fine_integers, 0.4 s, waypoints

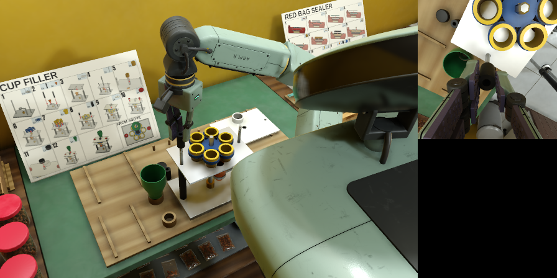R 562 133 267, 2 2 -100, -80 -61 -2, 17. Base. Camera -91 338 864, 68 -29 -67, -38 -93 2
56230,13315,26735,-27947,13842,-151,1736,0,0,0

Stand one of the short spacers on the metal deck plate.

56338,13473,25707,-27948,13838,-152,0,1,-3,0
